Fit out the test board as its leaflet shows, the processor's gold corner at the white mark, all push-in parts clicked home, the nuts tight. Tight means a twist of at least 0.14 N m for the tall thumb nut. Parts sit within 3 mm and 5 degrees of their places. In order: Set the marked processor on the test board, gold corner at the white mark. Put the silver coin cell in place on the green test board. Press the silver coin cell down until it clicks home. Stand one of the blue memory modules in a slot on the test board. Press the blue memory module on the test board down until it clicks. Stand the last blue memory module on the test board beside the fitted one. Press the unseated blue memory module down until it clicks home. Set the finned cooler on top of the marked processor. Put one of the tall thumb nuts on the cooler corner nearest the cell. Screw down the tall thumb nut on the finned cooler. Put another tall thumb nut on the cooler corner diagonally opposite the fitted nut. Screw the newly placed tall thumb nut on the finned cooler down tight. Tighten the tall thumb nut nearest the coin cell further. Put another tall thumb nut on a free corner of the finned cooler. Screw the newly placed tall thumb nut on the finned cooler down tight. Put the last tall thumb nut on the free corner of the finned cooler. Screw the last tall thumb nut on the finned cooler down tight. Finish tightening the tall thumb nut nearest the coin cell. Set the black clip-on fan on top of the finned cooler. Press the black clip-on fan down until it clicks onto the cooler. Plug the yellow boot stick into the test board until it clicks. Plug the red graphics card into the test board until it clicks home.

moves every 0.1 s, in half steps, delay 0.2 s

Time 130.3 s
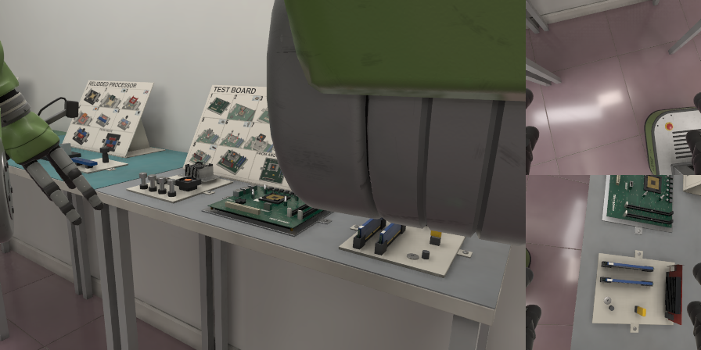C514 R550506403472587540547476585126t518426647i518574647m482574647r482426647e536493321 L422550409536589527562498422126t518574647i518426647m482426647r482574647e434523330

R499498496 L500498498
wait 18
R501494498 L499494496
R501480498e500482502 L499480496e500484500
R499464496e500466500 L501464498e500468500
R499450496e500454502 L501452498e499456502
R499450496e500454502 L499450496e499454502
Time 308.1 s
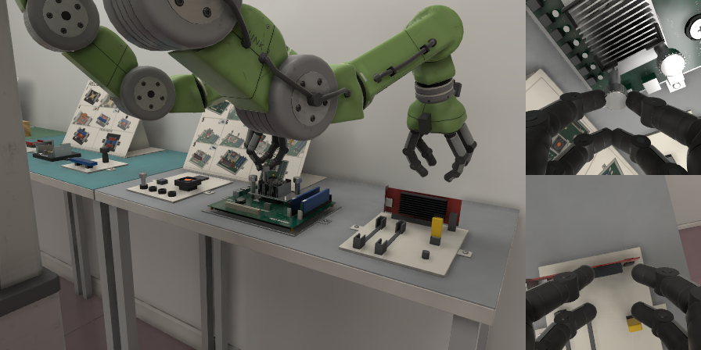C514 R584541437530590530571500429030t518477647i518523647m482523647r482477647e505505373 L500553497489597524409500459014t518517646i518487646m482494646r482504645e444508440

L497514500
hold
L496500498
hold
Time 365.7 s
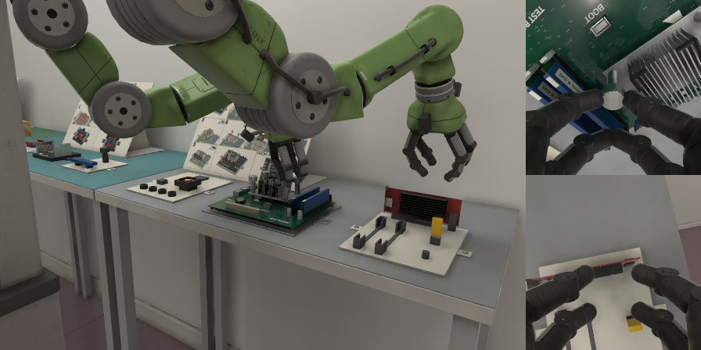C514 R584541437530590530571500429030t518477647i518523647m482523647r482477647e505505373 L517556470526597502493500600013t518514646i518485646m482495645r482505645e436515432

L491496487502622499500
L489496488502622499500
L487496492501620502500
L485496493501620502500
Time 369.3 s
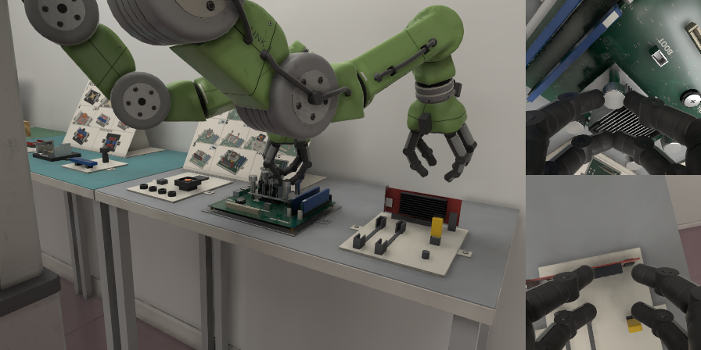C514 R584541437530590530571500429030t518477647i518523647m482523647r482477647e505505373 L512556474495597526402500482013t518514646i518485646m482495642r482505642e445511430

Lt500480490i500529485m500519490r500481490
L498496497t500481491i500528486m500517491r500482491
Lt500482492i500527487r500483492
Lm500516492r500484492
Lt500483492i500525488m500515492r500485492
Lt500484493i500524489m500513493r500487493
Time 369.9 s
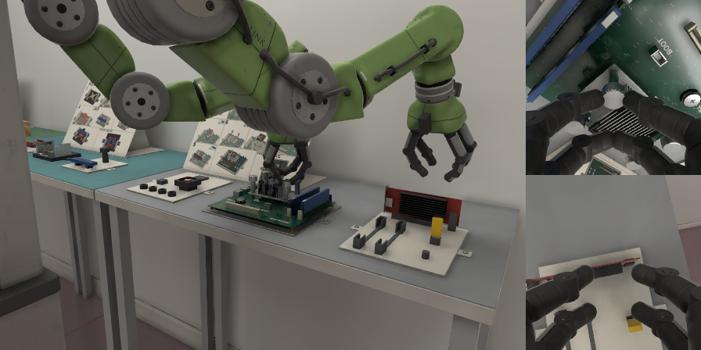C514 R584541437530591530571500429030t518477647i518523647m482523647r482477647e505505373 L512556474495597526402500482013t518514646i518485646m482494642r482505643e445511430

L500496497500526500500t500486494i500521491m500511495r500489494
L506496498500574500500t500487494m500510495r500490495
L509496496499608498500i500520491
L508496494499618498500t500487495i500519492m500509496r500491496
L509496491500622500500r500492496
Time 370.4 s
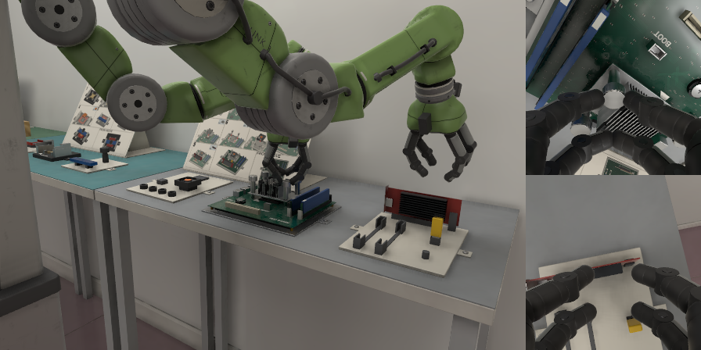C514 R584541437530591530571500429030t518477647i518523647m482523647r482477647e505505373 L514556474504597526401499517014t518515646i518485646m482494643r482505643e440513429

L507498490500622500500t500488495i500518492
L504498488500622500500i500517493m500508497r500493497
L501496487500620500500t500489495i500516494m500506497r500494497
L498498487500620500500t500490496i500515495m500505498r500495498
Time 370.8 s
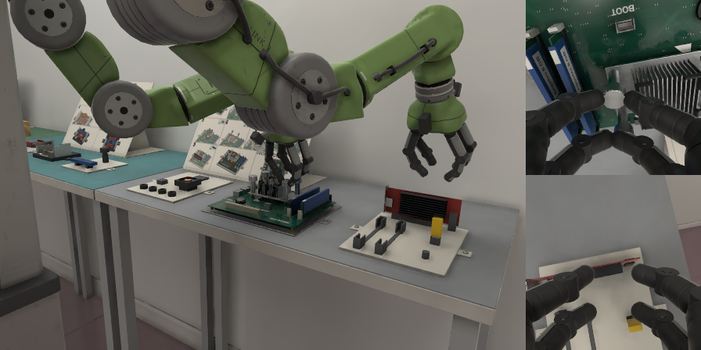C514 R584541437530590530571500429030t518477647i518523647m482523647r482477647e505505373 L517556472522597513451500587014t518515646i518485646m482494643r482506643e436515430

L495498486500622500500i500514494r500496498
L494498487500620500500t500491496m500504498
L492498489500620500500t500491497i500513495m500503499r500497499
L489496491500620500500t500492497i500512496
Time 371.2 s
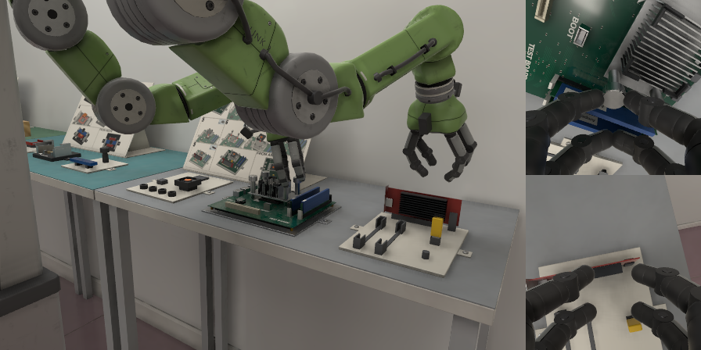C514 R584541437530590530571500429030t518477647i518523647m482523647r482477647e505505373 L517556468524597491538500593014t518515646i518485646m482494643r482506643e438512435

L487496492500622500500i500513495r500496498
L485498496500622500500r500497498
L484498499500622500500t500493497i500512495m500502499r500498499
L486498500500620500500i500511496r500499499
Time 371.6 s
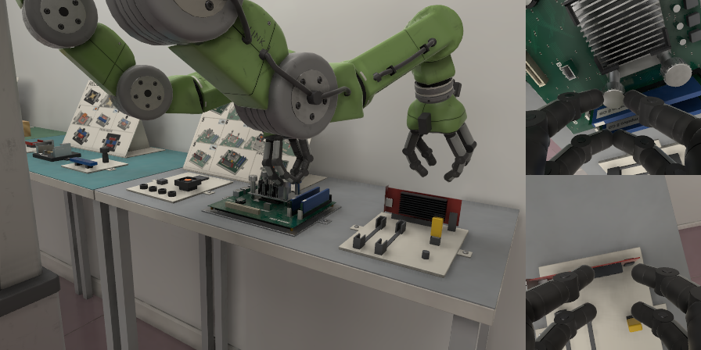C514 R584541437530590530571500429030t518477647i518523647m482523647r482477647e505505373 L514556466507597475596500529015t518515646i518484647m482493644r482506643e446505441

L485496503502620499500
L487496506502622499500t500497499i500506498m500501500r500499500
L489498508502622499500t500500501i500501500m500500501r500499500
L493496505500568500500t500501500i500499500m500499500r500501500
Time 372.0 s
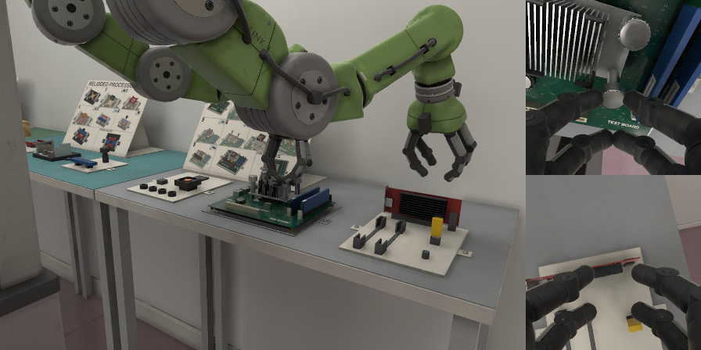C514 R584541437530590530571500429030t518477647i518523647m482523647r482477647e505505373 L511556466486597479583500444015t518515646i518484647m482493643r482507643e453498441

L500496497500474500500t500502500i500499500m500498500r500501500
L505496494502406499500t500503499i500499499m500497499r500502499
L507496493502382499500t500503500i500498499m500497500r500503500
L505496494500380500500t500503500i500496499m500492501r500509501
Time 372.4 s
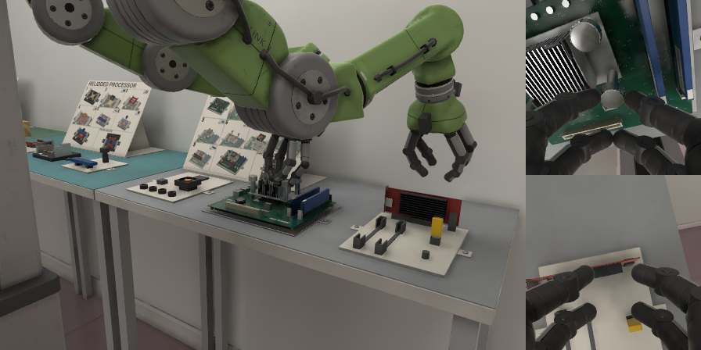C514 R584541437530590530571500429030t518477647i518523647m482523647r482477647e505505373 L510555467480597484563500422018t518516647i518482647m482492644r482508644e454496441

L508496497499380498500m500491502r500510503
L510498500499380498500t500502500i500499500m500491502r500509502
L510500503500380500500m500494502r500506502
L508500504500378500500
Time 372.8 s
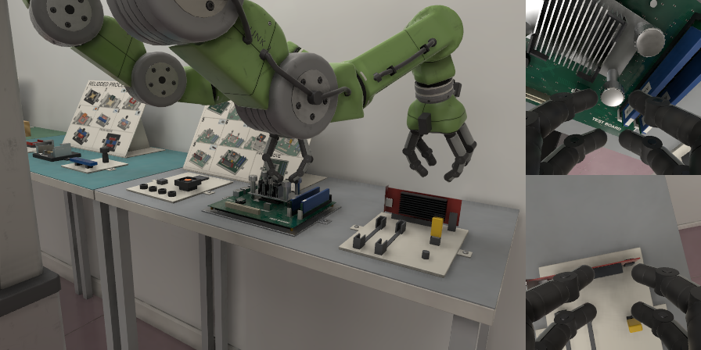C514 R584541437530590530571500429030t518477647i518523647m482523647r482477647e505505373 L514555466503597475599500510026t518520646i518478646m482484645r482516645e446505440

L507500507499378498500m500498501
L504498509499380498500
L503498510500380500500
L501500512500378500500
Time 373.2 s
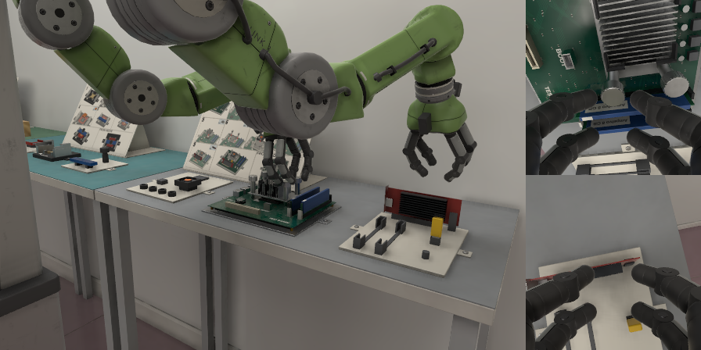C514 R584541437530590530571500429030t518477647i518523647m482523647r482477647e505505373 L517555467522597487554499584026t518521646i518479646m482480646r482520646e438512435

L496500512499378498500
L494498512499378498500
L491498511500380500500
L490500510500380500500t500496500i500504500m500505500r500496500
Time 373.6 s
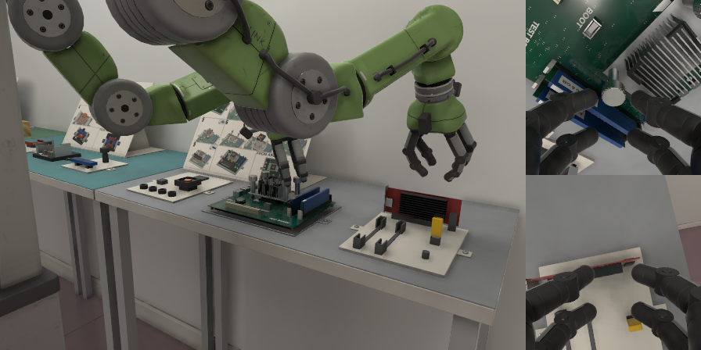C514 R584541437530590530571500429030t518477647i518523647m482523647r482477647e505505373 L517555471525597508468500595026t518521646i518479646m482480647r482520646e435514430

L487502506500378500500
L485502503500378500500t500496500i500504500m500505500r500495500
L484502502500380500500t500496500i500504500m500503500r500496500
L487500499502406499500t500490497i500514495m500515495r500486495
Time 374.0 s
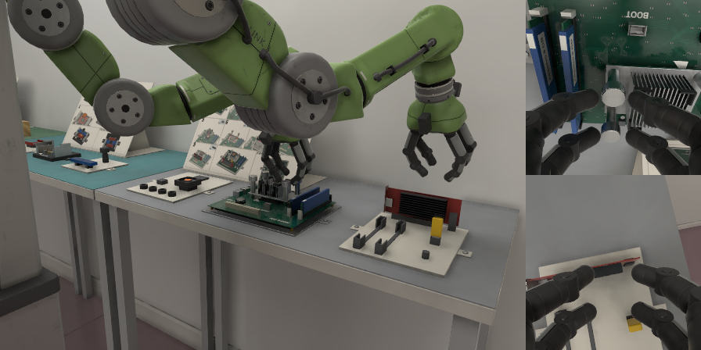C514 R584541437530590530571500429030t518477647i518523647m482523647r482477647e505505373 L514555473509597525406500534020t518518646i518482646m482483647r482518646e441513429

L493498500502454499500t500477489i500533483m500532482r500469483
Lt500469481i500542471m500541471r500460472
Lt500474485i500535479m500526482r500474483
Lt500477489i500531484m500522488r500478489
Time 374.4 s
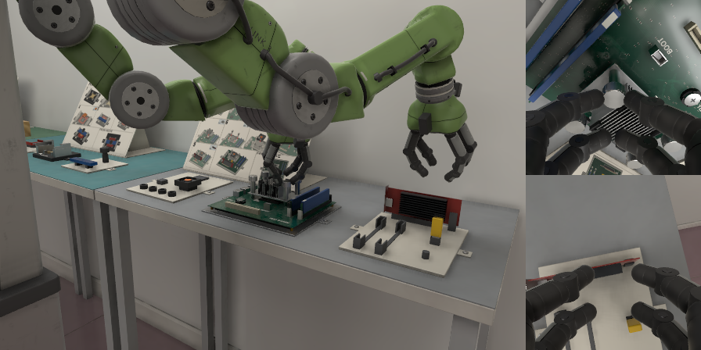C514 R584541437530591530571500429030t518477647i518523647m482523647r482477647e505505373 L512556474495596526402500481013t518515646i518485646m482495642r482506642e445510430

L500498497499528498500t500481491i500527487m500518491r500483491
L506498498499574498500t500482492i500526488m500517492r500483492
L510498497500608500500t500483493i500524489m500515492r500485493
L511498495500620500500t500485494i500521491m500513494r500488495
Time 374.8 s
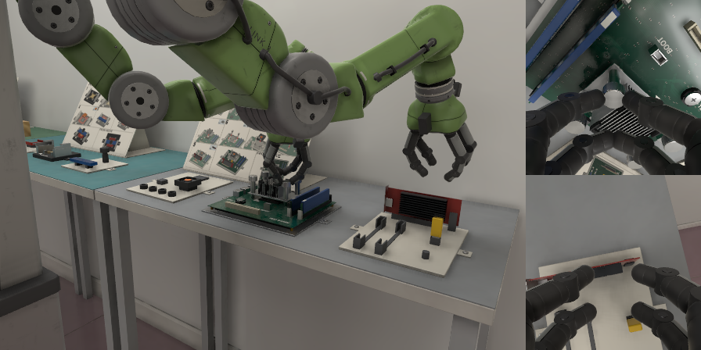C514 R584541437530591530571500429030t518477647i518523647m482523647r482477647e505505373 L513556474499597526400500496013t518514646i518485646m482495643r482505643e442512429

L509498491500620500500t500486494i500519492m500510495r500490495
L507498490500620500500t500488496i500516494m500508497r500493497
L505500489500620500500t500490496i500513495m500505498r500495498
L501498487500620500500t500491497i500511497m500503499r500497499
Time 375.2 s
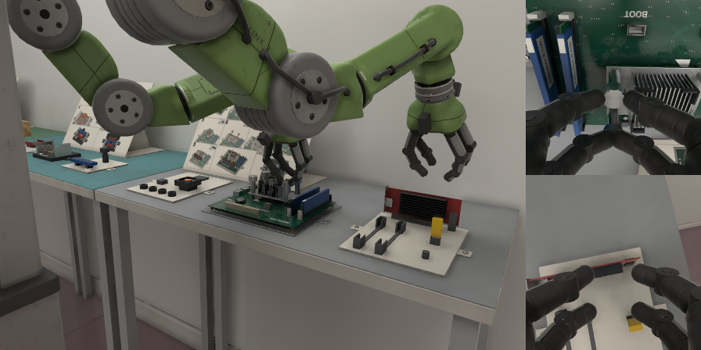C514 R584541437530590530571500429030t518477647i518523647m482523647r482477647e505505373 L516556472519597517433500574014t518515646i518485646m482495643r482506643e436514430

L500498486500620500500t500493497i500509497m500501499r500499499
L498500487500620500500t500495498i500507498m500499500r500501500
L494500487502620499500t500496499i500505499m500498501r500503501
L491500487502620499500i500505498m500498501
